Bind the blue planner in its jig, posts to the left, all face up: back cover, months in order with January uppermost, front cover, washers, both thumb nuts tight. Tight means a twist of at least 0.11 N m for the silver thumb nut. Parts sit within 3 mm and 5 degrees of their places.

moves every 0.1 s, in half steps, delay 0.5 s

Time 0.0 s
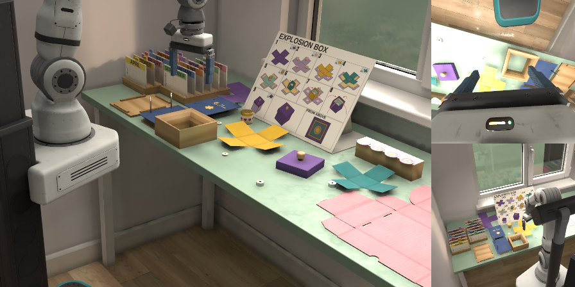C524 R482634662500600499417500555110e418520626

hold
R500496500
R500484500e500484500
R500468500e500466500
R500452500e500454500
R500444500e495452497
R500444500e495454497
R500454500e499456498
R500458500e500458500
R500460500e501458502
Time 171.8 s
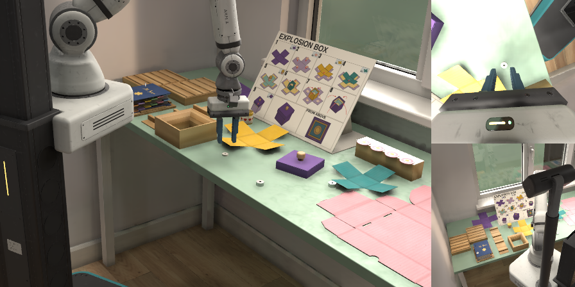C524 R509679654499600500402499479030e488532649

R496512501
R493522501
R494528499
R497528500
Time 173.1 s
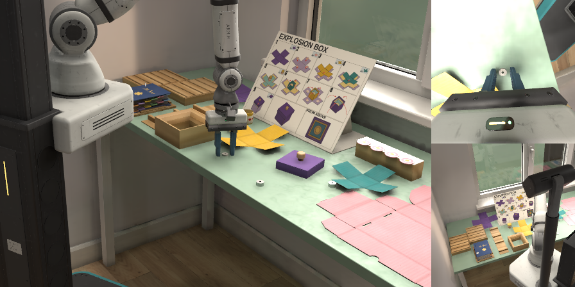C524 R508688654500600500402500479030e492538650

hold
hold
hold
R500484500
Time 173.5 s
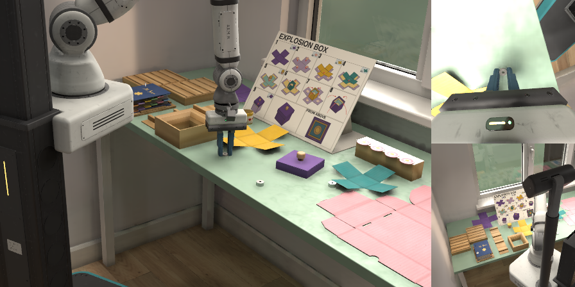C524 R508688654500600500402500479016e492538650

R500462500
R500434500
R495414507
R482408528
R467420554
R454450580500498500500
R446478594
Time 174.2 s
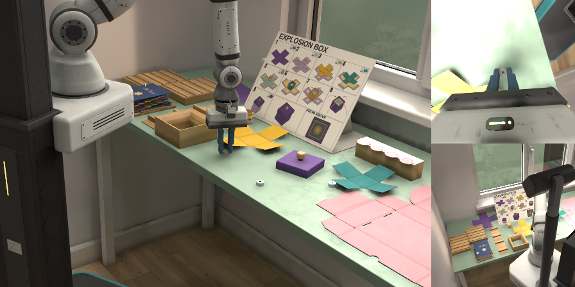C524 R508683654500600500402500479016e488532649

R440496600501498502500
R437500602501498502500
R437500602501498502500
R438498604501498502500
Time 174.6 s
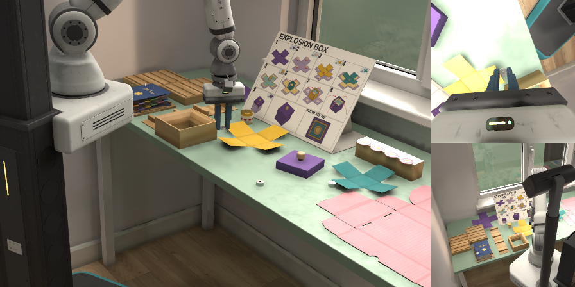C524 R503665661501600500402500479016e474519654

R439500602501498502500
R439500602501496502500
R438500601
R438500601
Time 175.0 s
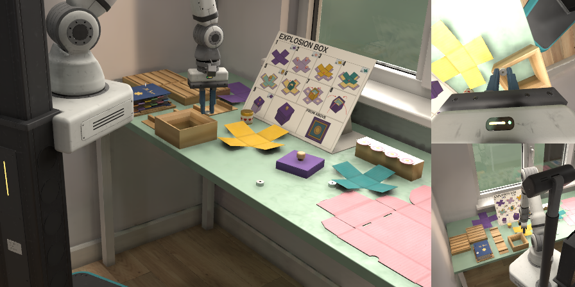C524 R491664682500600499403500477016e465518668

R438500601501498502500
R438500604
R438500604501498502500
R439500602500498500500
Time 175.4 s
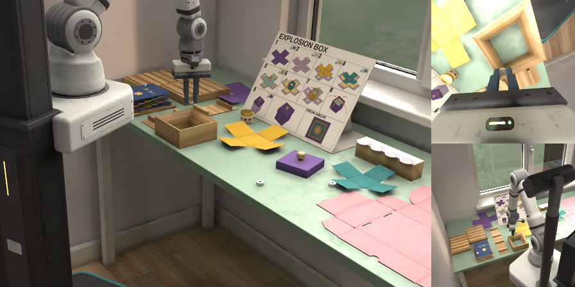C524 R478664702500600499403500475016e455518681

R439500602
R438500601503498500500
R438500601503496500500
R440498600
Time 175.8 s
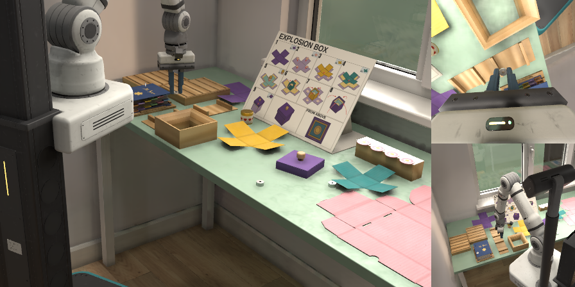C524 R466663723500600499403500474016e445521692

R443498594501498502500
R450500583501498502500
R461500563
R472500544
